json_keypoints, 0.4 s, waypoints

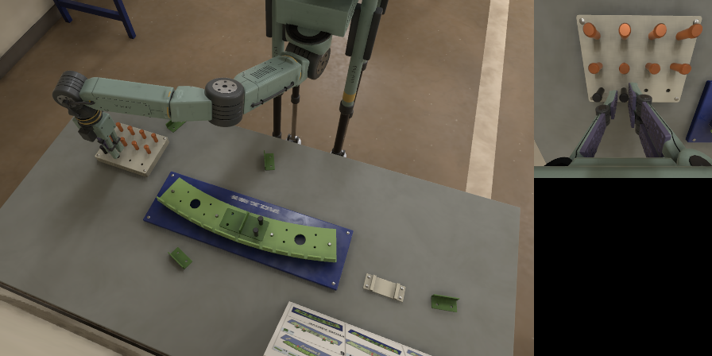R 676 -451 925, 0 0 -100, -1 100 0, 17. Base. Camera 1084 222 1823, -45 -20 -87, -36 93 -3
{"arm": {"points": [675.6, -451.2, 1044.8, 675.7, -469.6, 924.8, 675.4, -432.4, 924.8]}, "base": [0.0, 0.0, 0.000]}

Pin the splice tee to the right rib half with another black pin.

{"arm": {"points": [675.2, -451.2, 1047.7, 675.6, -465.2, 927.7, 675.5, -436.8, 927.8]}, "base": [-0.5, -0.5, 0.000]}
